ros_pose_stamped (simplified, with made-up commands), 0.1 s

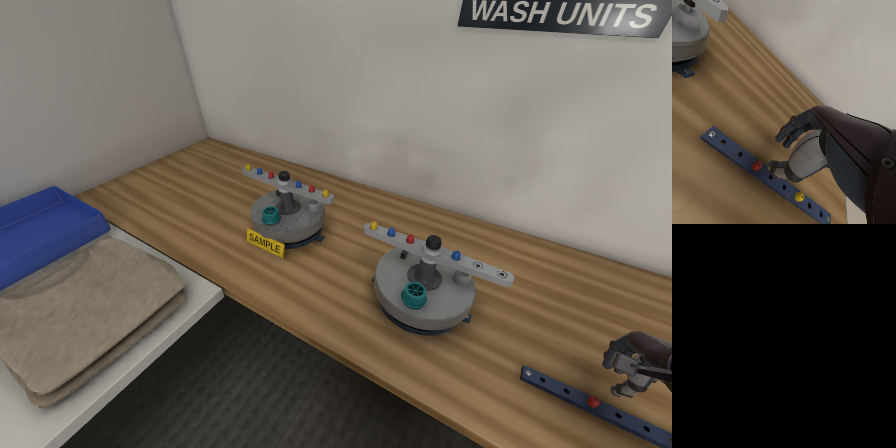R 504 -201 93, 0 0 -100, 100 1 0, 26, tips 12 20 104, 20 58 105, 6 59 105, -8 34 55, -18 33 50. Base. Camera 123 41 540, 66 41 -63, 52 -85 0
pose: {position: {x: 0.5039, y: -0.2007, z: 0.0931}, orientation: {x: -0.705, y: -0.709, z: -0.001, w: 0.001}}
gripper: {position: 0.0258}
thumb: {thumb_x: 0.0122, thumb_y: 0.0202, thumb_z: 0.1044}
index: {index_x: 0.0204, index_y: 0.0583, index_z: 0.1050}
middle: {middle_x: 0.0056, middle_y: 0.0588, middle_z: 0.1051}
ring: {ring_x: -0.0081, ring_y: 0.0342, ring_z: 0.0552}
little: {little_x: -0.0182, little_y: 0.0330, little_z: 0.0496}
base: {forward: 0.0000, left: 0.0000, turn_left: 0.000}

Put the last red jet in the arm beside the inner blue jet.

pose: {position: {x: 0.5030, y: -0.2058, z: 0.0604}, orientation: {x: -0.706, y: -0.709, z: -0.001, w: 0.001}}
gripper: {position: 0.0253}
thumb: {thumb_x: 0.0122, thumb_y: 0.0207, thumb_z: 0.1046}
index: {index_x: 0.0207, index_y: 0.0583, index_z: 0.1053}
middle: {middle_x: 0.0055, middle_y: 0.0585, middle_z: 0.1051}
ring: {ring_x: -0.0082, ring_y: 0.0344, ring_z: 0.0553}
little: {little_x: -0.0181, little_y: 0.0330, little_z: 0.0496}
base: {forward: 0.0002, left: 0.0000, turn_left: 0.000}
